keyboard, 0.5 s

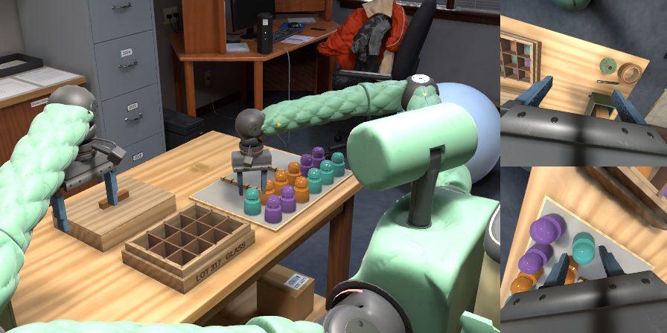R -6 800 1500, 0 100 0, -99 0 -13, 56. L -321 557 967, 0 100 0, -58 0 -81, 110. Base. Camera 883, -1 43 90, 100 2 0

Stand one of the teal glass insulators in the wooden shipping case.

R> f5 x56
